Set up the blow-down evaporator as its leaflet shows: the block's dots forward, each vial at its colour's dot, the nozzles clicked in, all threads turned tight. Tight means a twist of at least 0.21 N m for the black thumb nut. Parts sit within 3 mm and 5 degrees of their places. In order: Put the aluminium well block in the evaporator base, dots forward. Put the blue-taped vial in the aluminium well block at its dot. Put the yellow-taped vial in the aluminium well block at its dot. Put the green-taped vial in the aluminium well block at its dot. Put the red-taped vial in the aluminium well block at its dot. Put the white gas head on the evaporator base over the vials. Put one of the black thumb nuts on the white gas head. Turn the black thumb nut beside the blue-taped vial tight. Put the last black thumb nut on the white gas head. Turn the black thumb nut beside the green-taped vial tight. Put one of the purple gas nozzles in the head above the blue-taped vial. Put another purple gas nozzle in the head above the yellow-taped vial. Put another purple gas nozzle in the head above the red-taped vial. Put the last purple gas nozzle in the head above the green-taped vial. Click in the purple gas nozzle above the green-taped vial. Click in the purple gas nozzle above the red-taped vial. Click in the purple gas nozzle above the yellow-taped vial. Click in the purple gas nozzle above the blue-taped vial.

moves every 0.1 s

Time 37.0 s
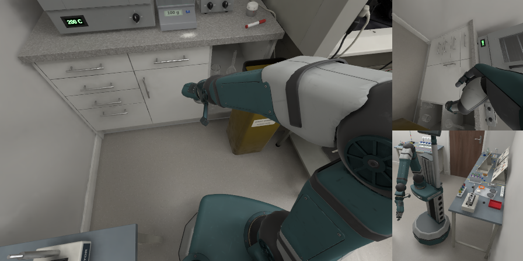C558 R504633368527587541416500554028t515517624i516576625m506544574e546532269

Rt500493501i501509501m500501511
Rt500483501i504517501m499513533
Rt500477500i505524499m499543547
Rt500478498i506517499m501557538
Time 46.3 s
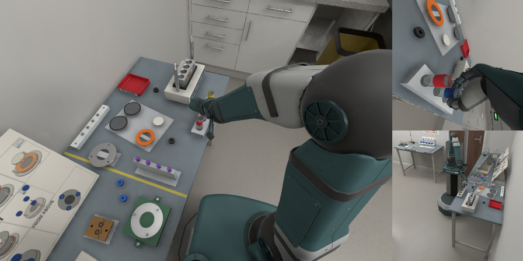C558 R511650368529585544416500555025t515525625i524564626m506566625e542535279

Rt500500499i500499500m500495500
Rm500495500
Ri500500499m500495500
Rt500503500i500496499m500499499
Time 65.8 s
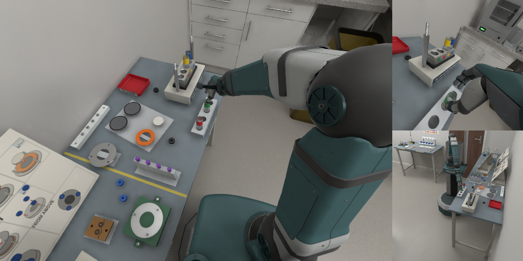C558 R515643380470595504515500599044t515518624i524576625m506576625e545536283

R500517500
R500516500
R500513500
R500508499
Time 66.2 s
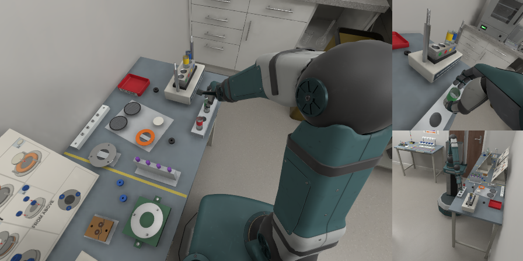C558 R515649380470595504515500599044t515518624i524576625m506576625e544538287

hold
hold
Rt500506500i500495500m500495500
hold
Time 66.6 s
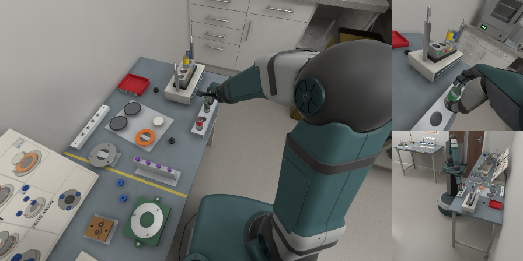C558 R515650380470595504515500599039t515520624i524573625m506574625e544539288

Ri500495500m500495500
Rt500504500i500495500m500495500
Rt500504500i500495500m500495500
Ri500495500m500495500
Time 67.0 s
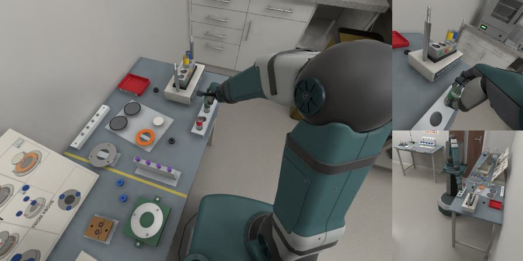C558 R515650380470595504515500599027t515525624i524567625m506568625e544538288

Rt500504500i500495500m500495500
Rt500504500i500495500m500495500
Rt500504500i500495500m500495500
Rt500502500i499499500m500499500
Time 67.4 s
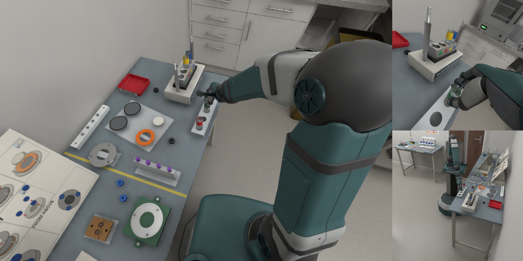C558 R515650380470595504515500599021t515527625i524563626m506563626e544538288

Rt500507498i499498499m500498498
Rt501511497i499496499m500496498
Rt501512496i499494498m500495497
Rt501512497i499493498m500493498
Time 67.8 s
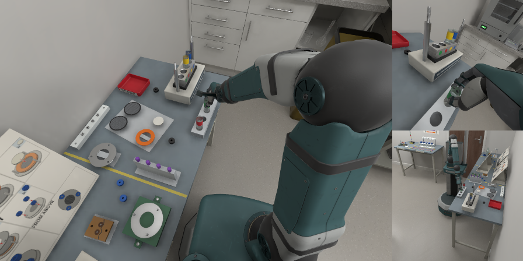C558 R515650380470595504515500599020t515529624i524563626m506564625e544539288

hold
hold
R500492500
R500484500
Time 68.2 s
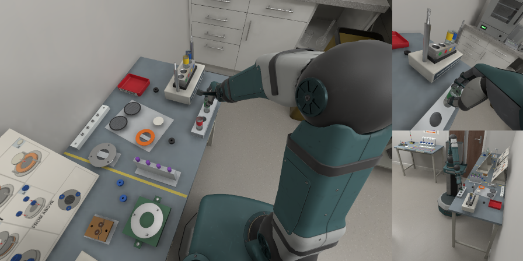C558 R515648380470595504515500599020t515528624i524563625m507563625e545538287

R500477500
R499474502
R492469511500499500500
R484465520500498500500
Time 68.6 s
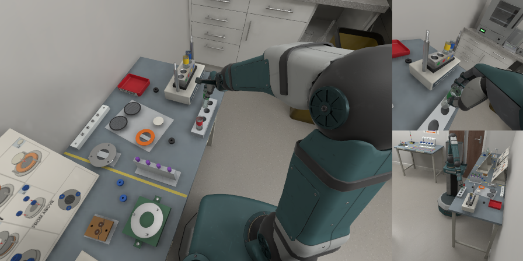C558 R513636383470595504514500599020t515528624i524563625m507563625e546536282

R477466527500497500500
R473469531500496500500
R471471533500496500500
R470472533500496500500
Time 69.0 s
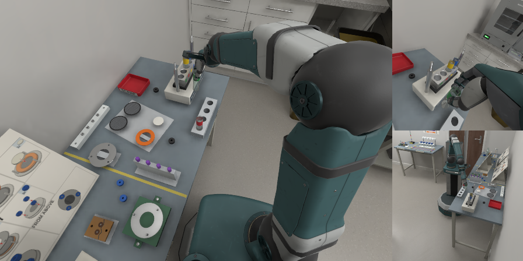C558 R502623396470595502509501600020t515528624i524563625m507563625e543538287

R467478534500496500500
R467485535501497501500
R470495531501497501500
R476501525
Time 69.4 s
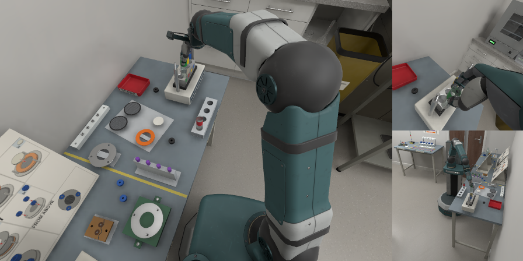C558 R489618409470595501504501600020t515528624i524563625m507563625e537545298

R484503516
R491503509501499500500
hold
hold
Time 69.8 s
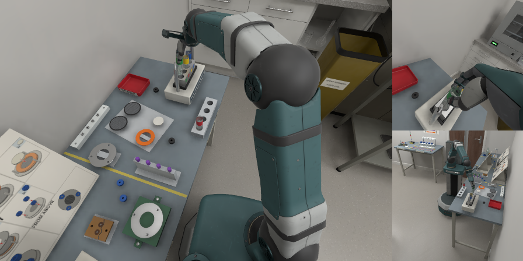C558 R485619413470595501503500600020t515528624i524563625m507563625e534549303

R500500500
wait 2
R500502500500498498500
R499506500500496497500
R499512500
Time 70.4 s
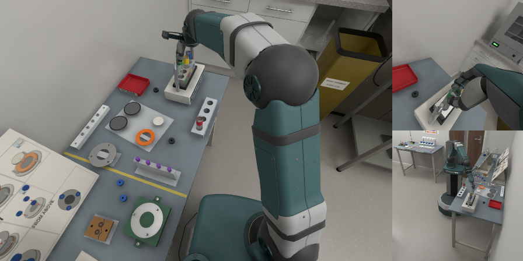C558 R485621413472596500500500600020t515528624i524563625m507563625e534550303

R499517500500499499500
R500519500
R500519500
R501518500
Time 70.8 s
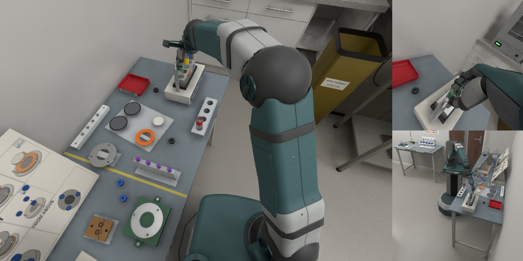C558 R485628413473596500499500600020t515528624i524563625m507563625e533551305

R501515500
R500509500
hold
hold
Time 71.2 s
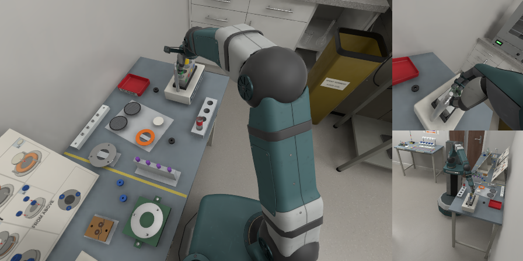C558 R485632413473596500499500600020t515528624i524563625m507563625e533552306

hold
Rt500506499i500497499m500497499
Rt499500500i500499500m500499500
Rt500498500i500502500m500502500
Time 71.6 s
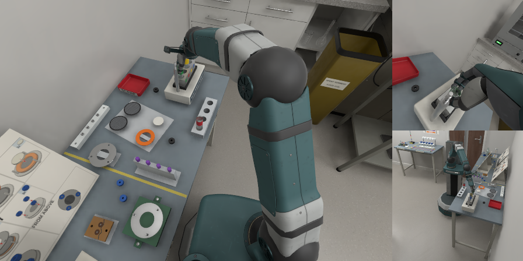C558 R485632413473596500499500600021t515527625i524563625m507563626e533552306

Rt500496500i500505500m500505500
Rt500492500i500511500m500510500
Rt500493500m500509500
Rt500497500m500505500
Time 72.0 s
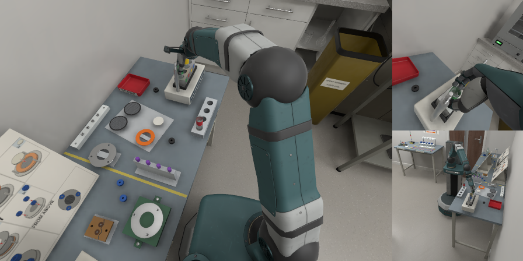C558 R485632413473596500499500600037t515520625i524572626m507572626e533552306

Ri499501500
hold
hold
R500496500
R500487500
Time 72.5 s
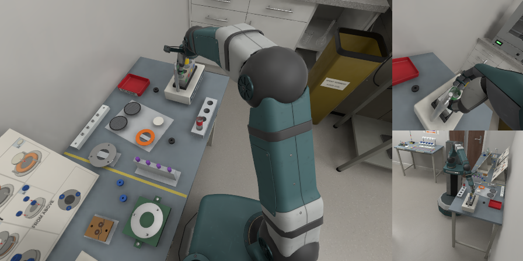C558 R485631413473596500499500600038t515520625i523573626m507574626e533552306

R501477499500499500500t500497500i500503500m500503500
R502470496501498499500
R504471488502495496500
R507477476503490493500
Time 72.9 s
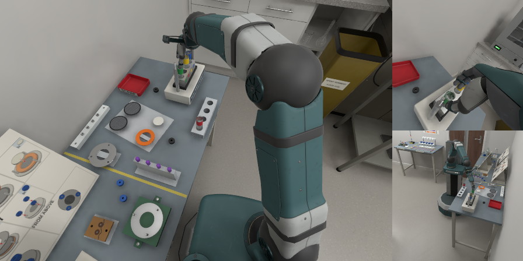C558 R486620409476597500493498600044t515518625i523576626m507576626e534548302

R510484468504487490500
R511491465505486489500
R511500466505485489500
R510509466504485489500
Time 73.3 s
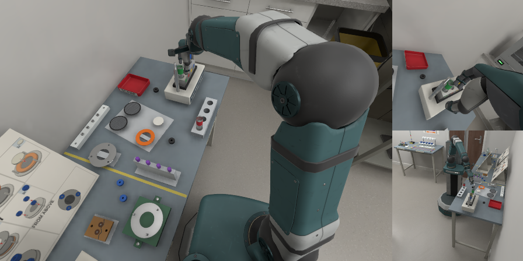C558 R492618395491599505472493596044t515517625i523576626m507577626e538540290

R510515466504485489500
R510518465504485489500
R510519465504486490500
R510520466505486490500
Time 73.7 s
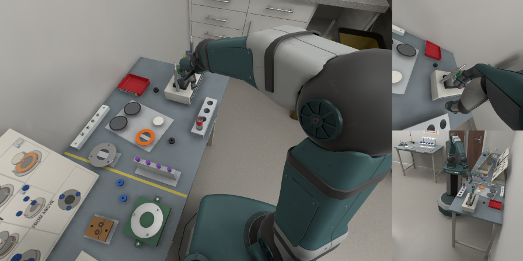C558 R497625381505599511451492587044t515517625i523576626m507577626e542536280

R510520466505485489500
R510520466504485489500
R511520466504486490500
R511520466505486490500
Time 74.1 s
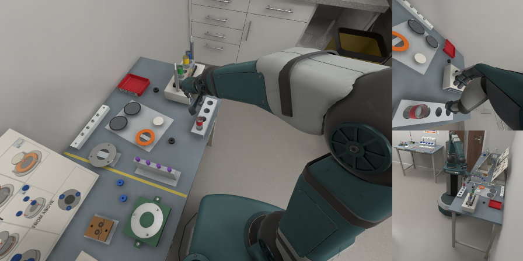C558 R502634367516596521433495574044t515517625i523576626m507577626e544533272

R510518468505486490500
R509516473504488491500
R507512480502492494500
R504508488501495496500
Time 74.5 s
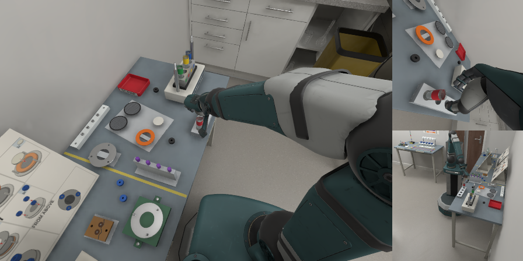C558 R506640357523593530422499563044t515517625i523576626m507577626e547532266

R501503494501497498500
R500501498
hold
hold
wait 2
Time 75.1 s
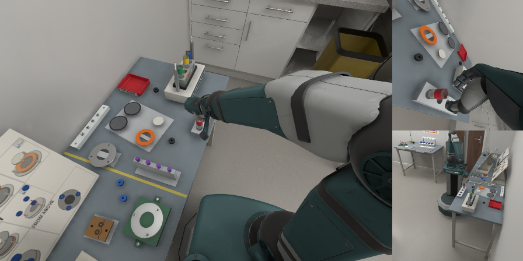C558 R506640356523592531421500561044t515517625i523576626m507577626e547532265

R501506500
R501513499
R501517500
R500517500
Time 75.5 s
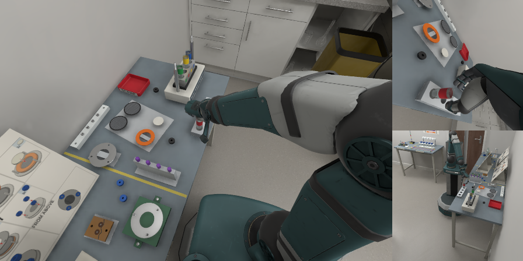C558 R506646356524592531421500561044t515517625i523576626m507577626e545532269

R500515500
R500513500
R500508499
hold
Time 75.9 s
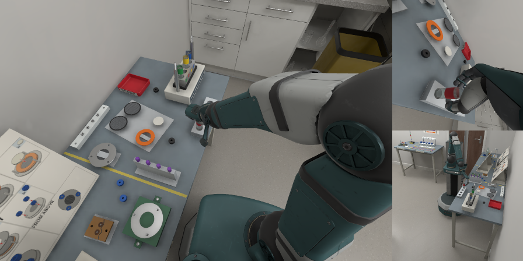C558 R506650356523592531421500561044t515517625i523576626m507577626e544533273

hold
Rt500506500i500494500m500494500
hold
Rt500506500i500494500m500494500
Rt500505500i500494500m500494500
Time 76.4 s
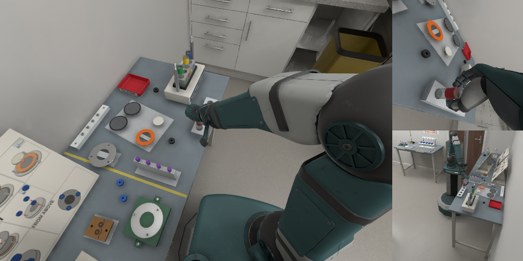C558 R506650356523592531421500561033t515523625i523570626m507571626e543533273

Rt500505500i500494500m500494500
Rt500505500i500494500m500494500
Rt500505500i500494500m500494500
Rt500500499i500499500m500494500
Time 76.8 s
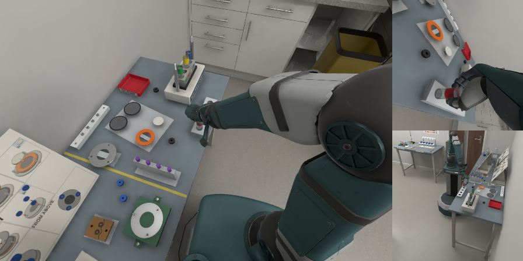C558 R506650356523592531421500561023t515527625i524564626m507564626e543533273

Rt500504499i500498499m500498499
Rt501510498i500496499m499497498
Rt501515496i499494498m499496497
hold
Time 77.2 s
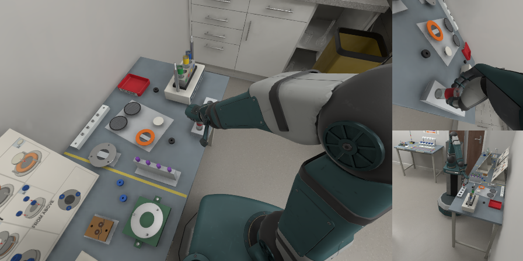C558 R506650356523592531421500561021t515528624i524564626m506563626e543533273

Ri499493498m500494498
Rt501512497i499492498
hold
hold
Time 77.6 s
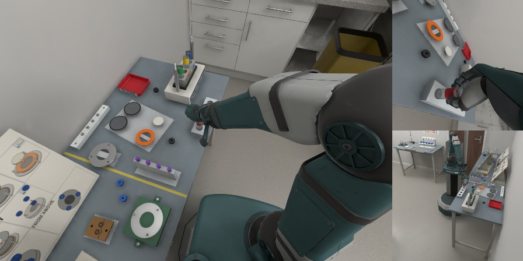C558 R506650356523592531421500561020t515528624i524563626m506563626e543533273

R500491501
R500482501
R501475500
R500472503
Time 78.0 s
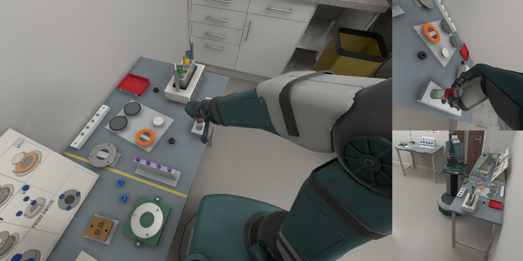C558 R506644356523592531421500561020t515528624i524563626m506563626e546532268

R495468516500501500500
R490465530
R488466539
R487468543500501500500
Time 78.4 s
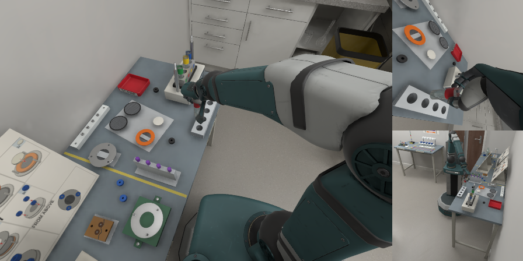C558 R502630367524592530422500562020t515528624i524563626m506563626e546532268

R487470545500502500500
R487470546
R487470545501501500500
R487470545501501500500
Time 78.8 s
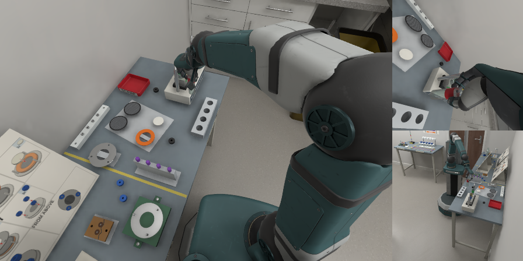C558 R497617386525592529423500564020t515528624i524563626m506563626e541535279

R488470546
R488470546501501500500
R488473547501502501500
R489480548
